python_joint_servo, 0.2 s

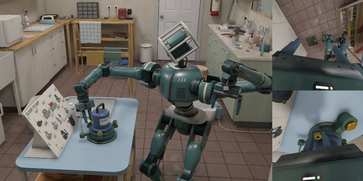R joints 97 65 -100 84 -72 79 -64, 497 -365 80, 5 29 -96, -99 15 0, 27. L joints 168 70 -135 102 119 -115 29, 331 402 319, 0 0 -100, 0 -100 0, 110. Torso joints 323. Base. Camera 1560 784 924, -74 -55 -39, -59 80 0
right.servo_j([1.700, 1.138, -1.747, 1.474, -1.248, 1.383, -1.120])
right.gripper.move(0.027)
left.servo_j([2.937, 1.222, -2.362, 1.784, 2.073, -2.007, 0.500])
left.gripper.move(0.110)
torso.move(0.323)
base.move(0.000, 0.000, 0.000)

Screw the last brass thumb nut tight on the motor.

right.servo_j([1.700, 1.140, -1.747, 1.476, -1.249, 1.381, -1.111])
right.gripper.move(0.042)
